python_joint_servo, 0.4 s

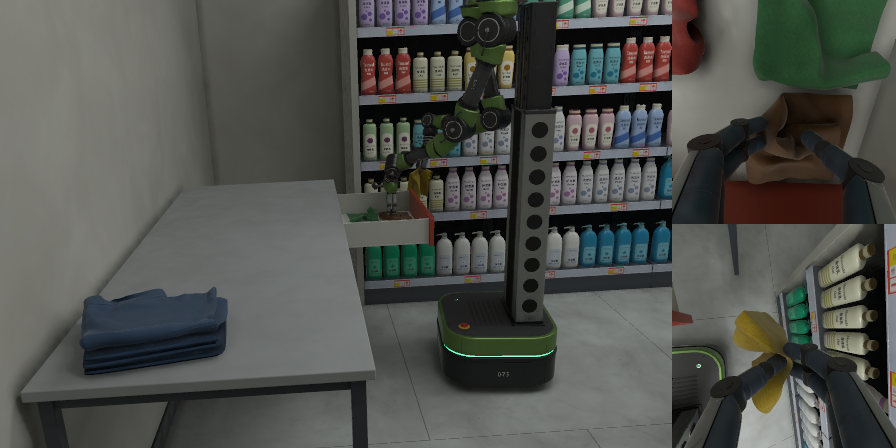R joints 42 -23 113 20 -97 38, 303 -387 833, 25 -34 -90, 8 -92 37, 0, tips 0 -5 144, 12 8 146, -12 8 146. L joints -34 15 52 45 -44 103, 457 -95 715, 4 -3 -100, 12 -99 4, 37, tips 0 27 145, 12 -26 147, -12 -26 146. Torso joints 718. Base. Camera 490 2461 1452, 8 -95 -30, -100 -7 -4
right.servo_j([0.731, -0.401, 1.973, 0.351, -1.685, 0.661])
right.gripper.move(0.000)
right.move_thumb(0.000, -0.005, 0.144)
right.move_index(0.012, 0.008, 0.146)
right.move_middle(-0.012, 0.008, 0.146)
left.servo_j([-0.585, 0.254, 0.909, 0.780, -0.775, 1.799])
left.gripper.move(0.037)
left.move_thumb(0.000, 0.027, 0.145)
left.move_index(0.012, -0.026, 0.147)
left.move_middle(-0.012, -0.026, 0.146)
torso.move(0.718)
base.move(0.000, 0.000, 0.000)

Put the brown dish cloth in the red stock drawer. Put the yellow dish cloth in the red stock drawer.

right.move_thumb(0.000, 0.022, 0.127)
right.move_index(0.012, -0.014, 0.135)
right.move_middle(-0.012, -0.013, 0.136)
left.servo_j([-0.582, 0.257, 0.895, 0.800, -0.769, 1.778])
left.gripper.move(0.029)
left.move_thumb(0.000, 0.023, 0.145)
left.move_index(0.012, -0.021, 0.146)
left.move_middle(-0.012, -0.023, 0.146)
